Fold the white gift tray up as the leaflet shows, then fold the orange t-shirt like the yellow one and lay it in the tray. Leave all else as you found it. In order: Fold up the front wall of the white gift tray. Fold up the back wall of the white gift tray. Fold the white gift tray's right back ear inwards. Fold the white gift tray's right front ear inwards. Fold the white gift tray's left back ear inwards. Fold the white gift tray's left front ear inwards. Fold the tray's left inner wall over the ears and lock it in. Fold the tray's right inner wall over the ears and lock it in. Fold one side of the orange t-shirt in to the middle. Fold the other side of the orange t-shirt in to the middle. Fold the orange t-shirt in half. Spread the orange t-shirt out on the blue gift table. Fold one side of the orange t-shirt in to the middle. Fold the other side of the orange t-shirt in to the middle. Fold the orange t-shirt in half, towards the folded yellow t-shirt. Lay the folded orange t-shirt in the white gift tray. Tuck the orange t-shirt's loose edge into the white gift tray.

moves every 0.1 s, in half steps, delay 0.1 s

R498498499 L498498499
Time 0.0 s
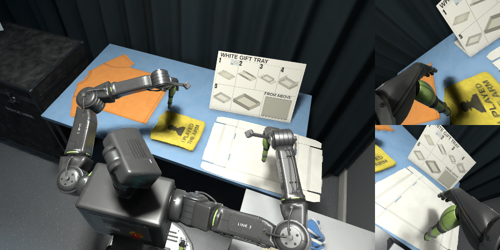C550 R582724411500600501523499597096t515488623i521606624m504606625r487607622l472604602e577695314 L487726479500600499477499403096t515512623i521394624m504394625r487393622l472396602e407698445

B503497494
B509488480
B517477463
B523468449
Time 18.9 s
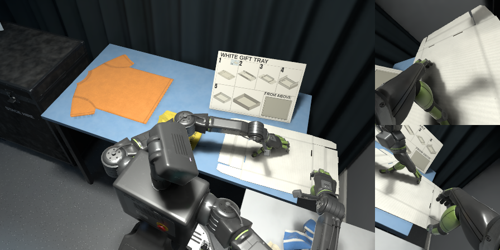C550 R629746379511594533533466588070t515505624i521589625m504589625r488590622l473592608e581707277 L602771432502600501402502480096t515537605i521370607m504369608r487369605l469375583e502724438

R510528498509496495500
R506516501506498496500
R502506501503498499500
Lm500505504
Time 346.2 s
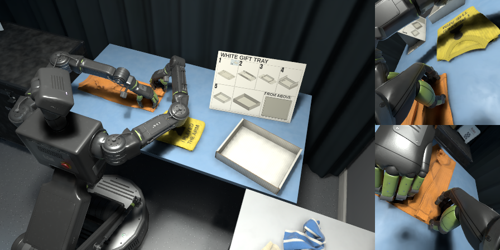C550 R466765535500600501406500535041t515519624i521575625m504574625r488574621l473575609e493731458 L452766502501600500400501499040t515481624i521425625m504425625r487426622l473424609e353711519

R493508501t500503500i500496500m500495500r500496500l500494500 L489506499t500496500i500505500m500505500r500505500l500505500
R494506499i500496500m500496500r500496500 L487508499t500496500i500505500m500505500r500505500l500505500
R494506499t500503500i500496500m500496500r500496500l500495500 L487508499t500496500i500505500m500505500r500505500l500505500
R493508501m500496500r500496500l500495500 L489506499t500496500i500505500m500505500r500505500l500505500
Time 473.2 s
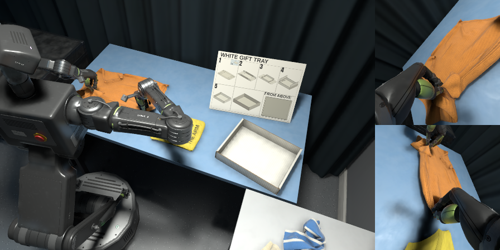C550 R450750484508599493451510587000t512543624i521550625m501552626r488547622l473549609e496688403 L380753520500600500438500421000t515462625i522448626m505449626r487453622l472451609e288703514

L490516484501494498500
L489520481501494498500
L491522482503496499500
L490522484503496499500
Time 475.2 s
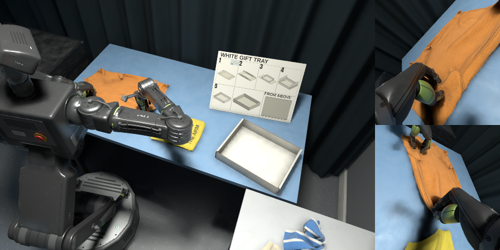C550 R450750484508599493451510587000t512543624i521550625m501552626r488547622l473549609e496688403 L375765511502600503445504417023t515472624i521434625m504434625r488435622l472433609e286713511

Lt500499501
Lt500495500i500499500r500503500l500503500
Lt501490498i500501499m500502499
Lt501486496i500504499m500504499r500503500l500503500
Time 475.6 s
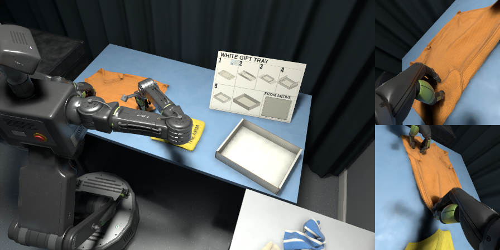C550 R450750484508599493451510587000t512543624i521550625m501552626r488547622l473549609e496688403 L374765510502600503445504417021t515470624i521434625m504434625r488436621l472434609e286713511

Lt501492498i500503500m500503500
Lt500497500m500501500
Lt499502501r500501500l500501500
Lt499504501i500499500r500502500l500502500
L498492499t499504501l500502500
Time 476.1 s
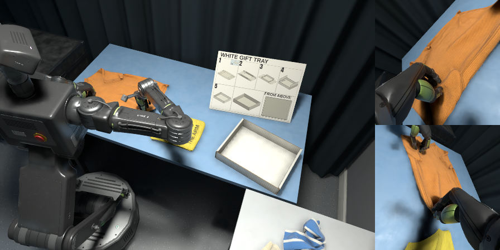C550 R450750484508599493451510587000t512543624i521550625m501552626r488547622l473549609e496688403 L374765510502600503445504417009t516461622i521437625m504437624r488438621l473436609e286713511

L500484500497500501500t500504501r500502500
L501476503495500502500t500508502i500499501m500498501r500496500l500496500
L504470506494500504500r500494500l500494500
L503474508
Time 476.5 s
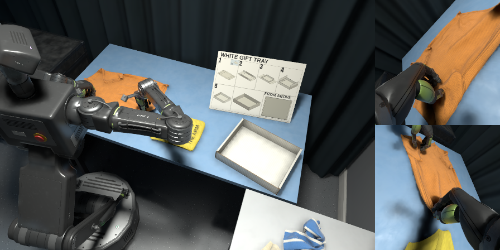C550 R450750484508599493451510587000t512543624i521550625m501552626r488547622l473549609e496688403 L375762510501600501445501417018t515468624i521435625m504436625r488438621l473436609e286711512

L501486507m500499500
Lt500501500
hold
hold
L496502498
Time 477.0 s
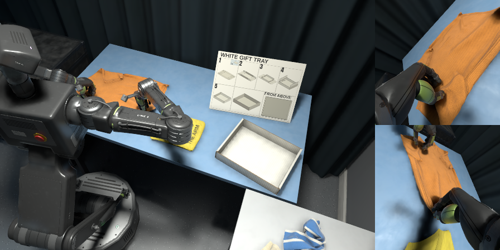C550 R450750484508599493451510587000t512543624i521550625m501552626r488547622l473549609e496688403 L375759512500600500445500417021t515471625i521435625m504435625r488434621l473432609e287709513

L494508499503500499500
L491518500504500497500
L489522499504500495500
L490518502506500496500
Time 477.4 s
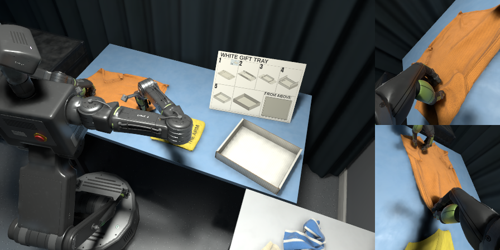C550 R450750484508599493451510587000t512543624i521550625m501552626r488547622l473549609e496688403 L374762512501600501445502417022t515471625i521435625m504435625r488434621l473432609e286710512

L494512499504500497500
L496506500
hold
hold
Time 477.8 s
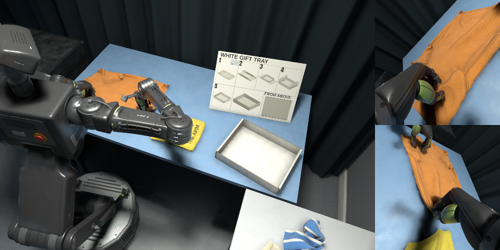C550 R450750484508599493451510587000t512543624i521550625m501552626r488547622l473549609e496688403 L373765512503600504445504417022t515471625i521435625m504435625r488434621l473432609e284712510

L498498499
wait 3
L498502499
L498504499
L498504499
L498504499
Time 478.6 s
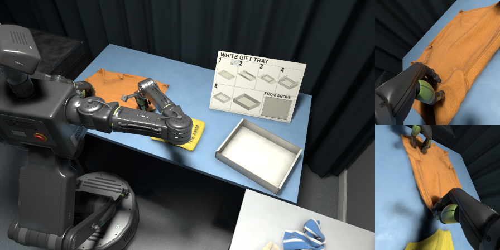C550 R450750484508599493451510587000t512543624i521550625m501552626r488547622l473549609e496688403 L373765512503600504445504417022t515471625i521435625m504435625r488434621l473432609e284713510

L498504499
L498504499
L498504499
hold
hold
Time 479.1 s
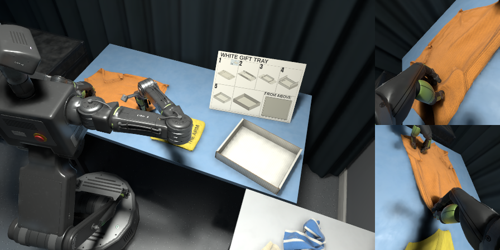C550 R449750484508599493451510587000t512543624i521550625m501552626r488547622l473549609e496688403 L374766512503600504445504417021t515471624i521435625m504435625r488434621l473432609e284713510

Lt500501500
Li500499500
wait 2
Lt500496500i500505500m500505500r500504500l500505500
L499504502
L502504505t500496500i500505500m500505500r500504500l500505500
L502502505t500496500i500506500m500505500r500504500l500505500
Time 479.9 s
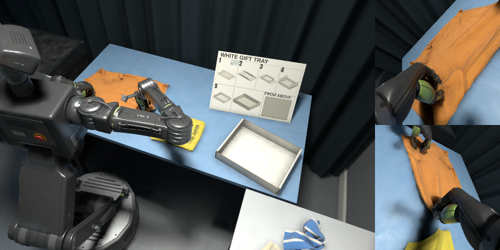C550 R450750484508599493451510587000t512543624i521550625m501552626r488547622l473549609e496688403 L374766513503600504445504417015t515469624i521439626m504439625r488437621l473436609e284713510

L502502505t500496500i500505500m500505500r500504500l500505500
L502502505t500496500i500506500m500505500r500504500l500505500
L500504504t500495500i500506500m500505500r500504500l500505500
Lt501494500i500506500m500505500r500504500l500505500
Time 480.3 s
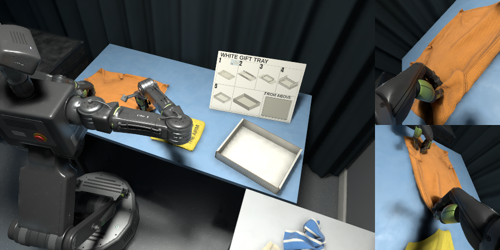C550 R450750484508599493451510587000t512543624i521550625m501552626r488547622l473549609e496688403 L375766514503600504445504417007t514466625i521445626m504444625r488442621l473442609e285713510

L497502501t501495500i500507499m500505500r500505500l500505500
Lt501498499i500507498m500506500r500505500l500505500
Lm500506500r500505500l500505500
Lt501481494i499508497m500503498r500506500
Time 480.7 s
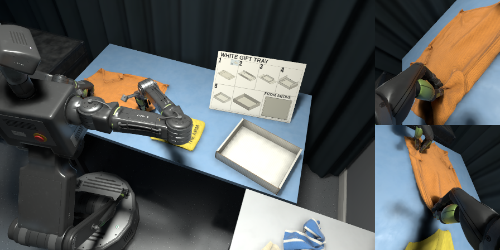C550 R450750484508599493451510587000t512543624i521550625m501552626r488547622l473549609e496688403 L375766514503600504445504417001t515467625i521450625m504450626r488448622l472449609e285713511

Lt503468488i498515494m501505496
Lt505458480i498520490m501508494
hold
Li496522489
hold
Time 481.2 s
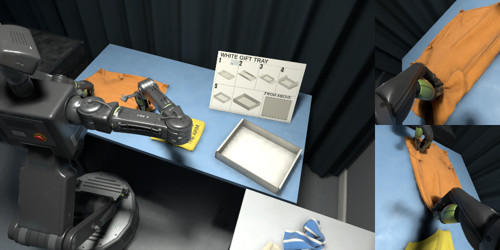C550 R449750484508599493451510587000t512543624i521550625m501552626r488547622l473549609e496688403 L375766514503600504445504417000t515463625i521449626m504449625r488453622l473451609e285713511

hold
L498500499
L498498499
L498492499
L498486499
L499482502500502500500
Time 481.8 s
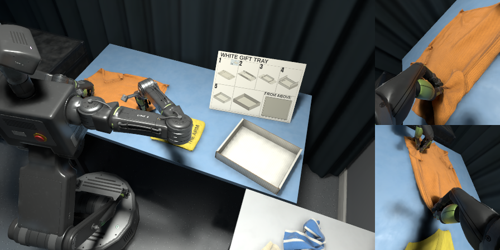C550 R450750484508599493451510587000t512543624i521550625m501552626r488547622l473549609e496688403 L375765514502600503445504417000t515463625i522449626m504449626r488453622l473451609e285712511

L499480502
L501478503499502502500
L502478505498504504500
L502478510496504503500
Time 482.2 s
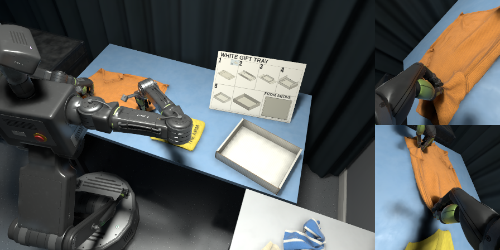C550 R450750484508599493451510587000t512543624i521550625m501552626r488547622l473549609e496688403 L375761515501600503444503417000t515463625i522449626m504449626r488453622l473451609e285710512

L503480512497504501500
L504484511497504501500
L501488507
hold
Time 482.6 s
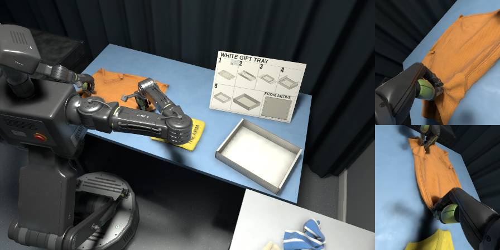C550 R450750484508599493451510587000t512543624i521550625m501552626r488547622l473549609e496688403 L376757517500600501441501419000t515463625i522449626m504449626r488453622l473451609e285706513

L500496500500500500500
L498498499
hold
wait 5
L496502498
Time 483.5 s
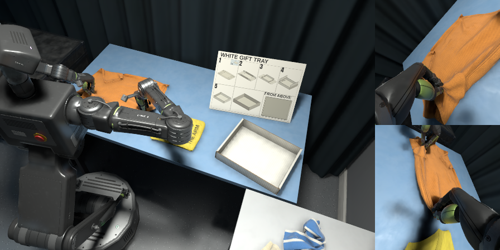C550 R450750484508599493451510587000t512543624i521550625m501552626r488547622l473549609e496688403 L376757517500600500441500419000t515463625i522449626m504449626r488453622l473451609e286706513

L495504496500498500500
L493510490501496498500
L493516488
L493518488503496499500
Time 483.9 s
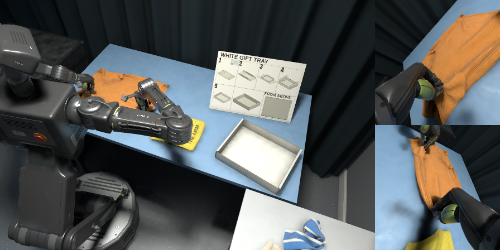C550 R450750484508599493451510587000t512543624i521550625m501552626r488547622l473549609e496688403 L376758517500600501442501418000t515463625i522449626m504449626r488453622l473451609e285707513

L494518489503496499500
L494520489501496498500
L493518490503498499500
L494514493503498499500
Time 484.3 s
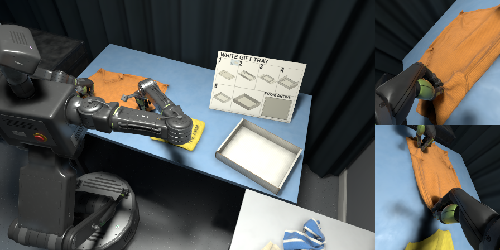C550 R450750484508599493451510587000t512543624i521550625m501552626r488547622l473549609e496688403 L375763514501600502445502417000t515463625i522449626m504449626r488453622l473451609e285710511

L497508496
L499504497
L498500499
hold
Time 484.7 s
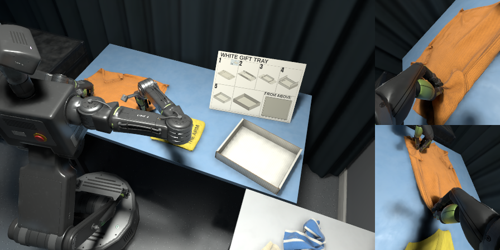C550 R450750484508599493451510587000t512543624i521550625m501552626r488547622l473549609e496688403 L374765514501600503445503416000t515463625i522449626m504449626r488453622l473451609e285712511

hold
L497498496
L495498496t503472487i498514493m500504496r499495501l499495500
L494500493t501492496i499497500m500493499r499487501l499490501
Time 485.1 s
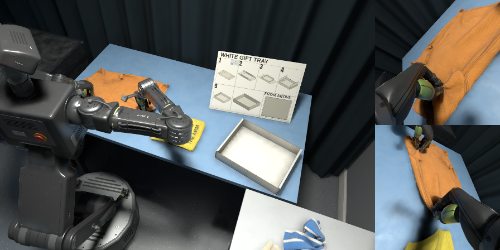C550 R450750484508599493451510587000t512543624i521550625m501552626r488547622l473549609e496688403 L374765513501600503445503416000t515463625i522448626m504449626r488453622l473451609e285712511

L494500493t500508499i499489499m500488499r500484500l499483501
L494498493t499512500i498486500m500487500r501490499l500488500
L494498495t499514501i498488498m500490501r501492499l501495499
L494498495t499506501i499495500m500496501r500496500l501496499
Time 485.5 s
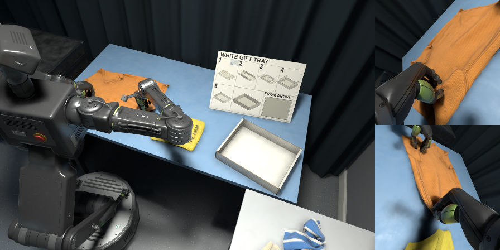C550 R450750484508599493451510587000t512543624i521550625m501552626r488547622l473549609e496688403 L373765512501600503445503416018t515469624i522436626m504436625r488438621l472435610e284712511

L494498493t500501501
Lt500499500i500502500m500501500
hold
hold
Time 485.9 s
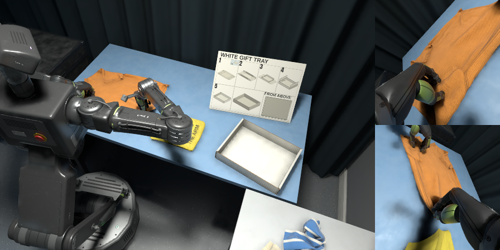C550 R450750484508599493451510587000t512543624i521550625m501552626r488547622l473549609e496688403 L373765511501600503445503416022t515472624i521435625m504434625r488435622l473432609e284712510

hold
L498494499
L499488502500498500500
L500480504497494501500
L501474507495490502500
L502480510495484502500
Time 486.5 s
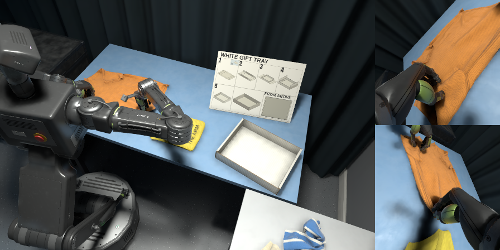C550 R449750484508599493451510587000t512543624i521550625m501552626r488547622l473549609e496688403 L373763512501600502447502415022t515472624i521435625m504434625r488435622l473432609e285711511

L503490512495480502500
L505494518495476502500
L505496522495472502500
L507496523496472503500
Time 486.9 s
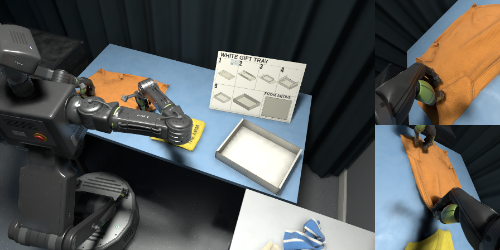C550 R450750484508599493451510587000t512543624i521550625m501552626r488547622l473549609e496688403 L374760515499600498460498408022t515472624i521435625m504434625r488435622l473432609e289711513

L506500520496476503500
L506508516497480501500
L503518512497486501500
L500518509498492499500
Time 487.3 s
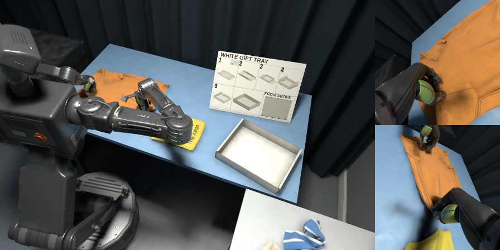C550 R450750484508599493451510587000t512543624i521550625m501552626r488547622l473549609e496688403 L376761519498600494478494403022t515472624i521435625m504434625r488435622l473432609e295712514

L498512504500494500500
hold
L498500499500500500500
L498498499
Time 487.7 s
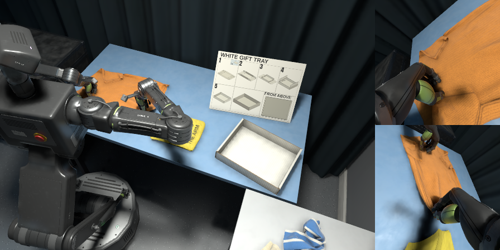C550 R449750484508599493451510587000t512543624i521550625m501552626r488547622l473549609e496688403 L376764521498600494483493402022t515472624i521435625m504434625r488435622l473432609e296713514

hold
L498498499
L498502499503500499500
L499506497
L499506497503500499500
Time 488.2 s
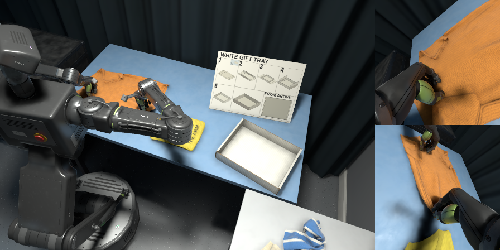C550 R450750484508599493451510587000t512543624i521550625m501552626r488547622l473549609e496688403 L376765521499600494483494402022t515472624i521435625m504434625r488435622l473432609e296713513

L498506499
L497506496
L496504498
L498504499
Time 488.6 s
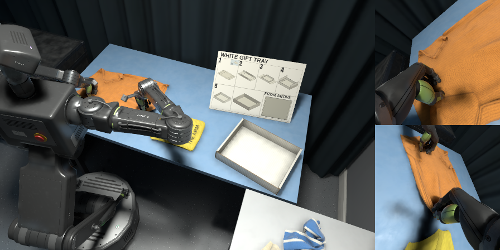C550 R450750484508599493451510587000t512543624i521550625m501552626r488547622l473549609e496688403 L376766520499600495482495402022t515472624i521435625m504434625r488435622l473432609e296714513

L498506499
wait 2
Li501499501
hold
Lm499500501
Lt501499501
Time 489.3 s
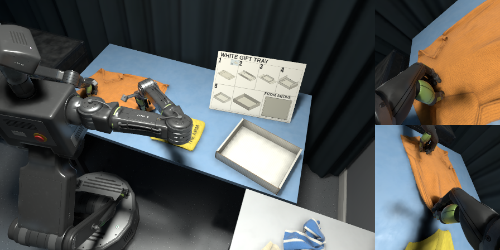C550 R450750484508599493451510587000t512543624i521550625m501552626r488547622l473549609e496688403 L376766521499600495483495402022t515472624i521435625m504435625r488435622l473432609e296715513

hold
Lm500499500
L497506496t501504500i500493500m500494500r500495500l500495500
L495506496t501519500i500479500m500480500r500483500l500483500
L496504494t502535498i500464498m500467499r500474500l498474498
L497504492t502541496i500460496m501467498r500478500l500477496
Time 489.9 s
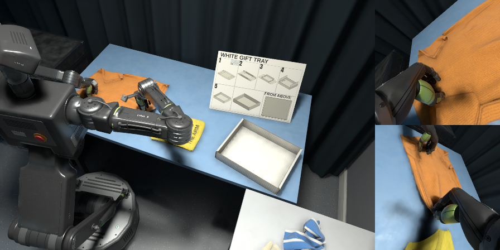C550 R450750484508599493451510587000t512543624i521550625m501552626r488547622l473549609e496688403 L376766520499600495482495402041t515480625i521425626m504424625r487423622l472420610e296715513

L497506492t501532494i500468494m501470496r500484499
L496504494t499513497i500483495m500481496
L494502493t499501500i500488495m500496500r500495500l500497499
L495502491t499482504i500508502m500514503
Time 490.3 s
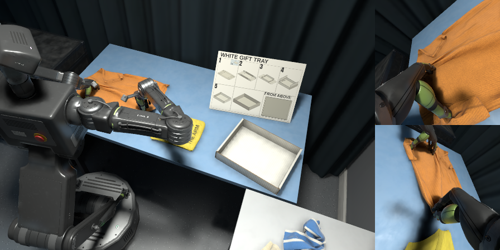C550 R450750484508599493451510587000t512543624i521550625m501552626r488547622l473549609e496688403 L376767519499600495482495402096t516516621i521386620m505390621r487403621l473404606e296715513

L497502492500500500500t500468505i499520506m500522504
L497504492t500464502i499523506m500521502
L496506489t501466501i500522506m500521500r500507500l500505502
L495506491498500499500t501479498i500517502m500518499r500514500l500512504
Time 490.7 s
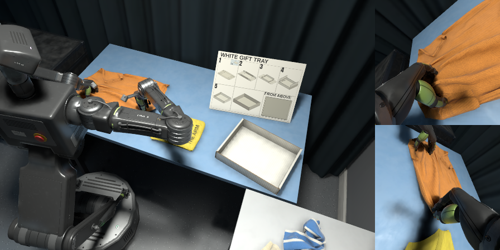C550 R450750483508599493451510587000t512543624i521550625m501552626r488547622l473549609e496688403 L376766517499600496482496402064t515486626i520405625m505410624r487401622l472401605e296715513

L496506494500500500500t501489497i500516499m500517499r500518500l500516503
L496506494i500515497m500516500r500522500l500521502
L495504491t499504499i500508498r500516500l500516500
L496504489i500505499m499508500r500513500l500512500
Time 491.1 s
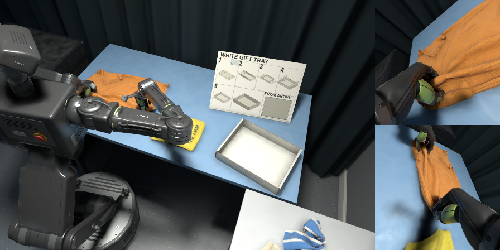C550 R450750484508599493451510587000t512543624i521550625m501552626r488547622l473549609e496688403 L375767516499600497482497402028t516471623i520423625m505432624r487425622l472423609e296715513

L496502489500500500500t499505501m499505501r500508500l500508500
L496502489t499504501
L497504492i501501501m500503501r500503500l500503500
L497504492r500503500l500503500
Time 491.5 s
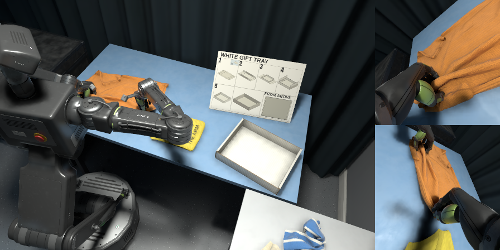C550 R450750484508599493451510587000t512543624i521550625m501552626r488547622l473549609e496688403 L375767515499600497483497402028t515475624i520426625m504438625r487435622l473434609e296716513

L496504489500500500500i500501500m500502500
L496504489m500502500r500503500l500503500
L496504489i500501500
L497504492500502500500
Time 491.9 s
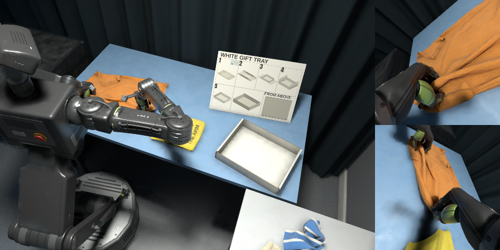C550 R450750484508599493451510587000t512543624i521550625m501552626r488547622l473549609e496688403 L375767513500600497483497402027t515475624i521427625m504440625r487439622l473437609e297716513

hold
Lm500501500
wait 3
L497502496l500501500
L497500496
Lr500501500
L498500499m500501500
hold
L498498499
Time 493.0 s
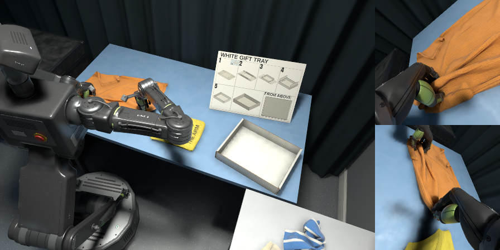C550 R450750484508599493451510587000t512543624i521550625m501552626r488547622l473549609e496688403 L375766513499600497482497402026t515476624i521428625m504441625r487440622l473438609e297716513

hold
hold
Li500501500
hold
L498500499
Lm500501500
hold
hold
Lt500499500
hold
hold
Lm500501500l500501500
Lr500501500
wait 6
L498498499t500502501i500498501m500497501r500497500l499497501
L499496497503498499500t500511501i500490501m500484502r500488501l499488502e506486507
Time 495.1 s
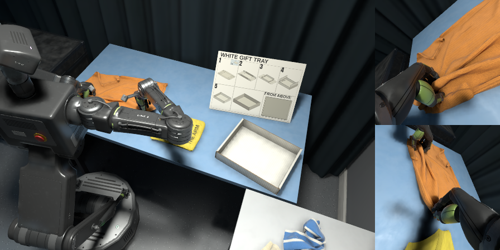C550 R450750484508599493451510587000t512543624i521550625m501552626r488547622l473549609e496688403 L375766513499600497482497402025t515476624i521429625m504442625r487441622l473439609e297716513

L499494497t500520500i500482500m500475501r500475501l499474500e507480510
L498494499t500521500i500481500m500474500r500473500l500472497e506482507
Lt500515499i500488499l501483497e505488504
L498496499t500507500m500488499r500488498l502493498
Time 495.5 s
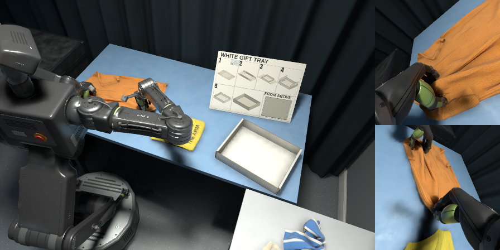C550 R450750484508599493451510587000t512543624i521550625m501552626r488547622l473549609e496688403 L375766513500600498483498402063t515493625i521412626m504419627r487418623l471414610e297713514

L498494499m500493499r500494499l501497499
Ll500497499
hold
hold
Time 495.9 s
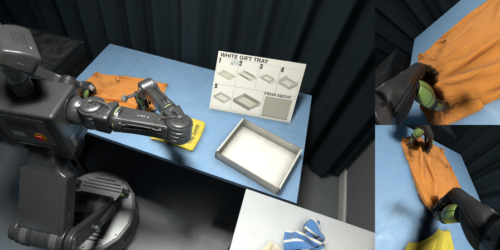C550 R450750484508599493451510587000t512543624i521550625m501552626r488547622l473549609e496688403 L375765513500600498483498402078t515500625i521407625m504407626r487407622l473406607e298712514

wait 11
L498496499
L498492499
L498488499
L498482499
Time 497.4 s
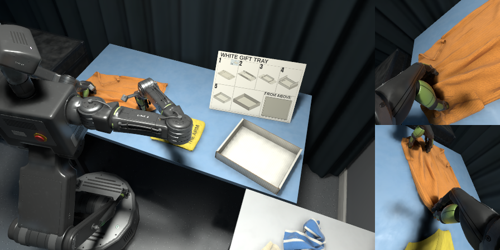C550 R450750484508599493451510587000t512543624i521550625m501552626r488547622l473549609e496688403 L375764513500600498483498402078t515500625i521407625m504407626r487406622l473405607e298712514

L498478499e503476508
L499472497e506464511
L499468497e507466510
L498468499
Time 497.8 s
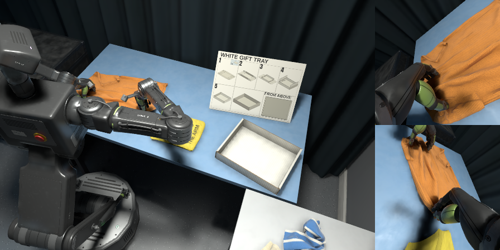C550 R450750484508599493451510587000t512543624i521550625m501552626r488547622l473549609e496688403 L375759513500600499483498402078t515500625i521407625m504407626r487406622l473405607e298707516

L498472499
L496476498
L496482498
hold
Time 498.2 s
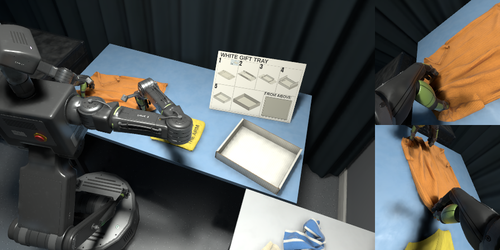C550 R450750484508599492451510587000t512543624i521550625m501552626r488547622l473549609e496688403 L375754513500600498483498402078t515500625i521407625m504407626r487406622l473405607e299703517

hold
hold
Lt500490500i500513500m500512500r500512500l500511502
L495500496
L493502492t500490500i500512500m500512500r500512500l500512501
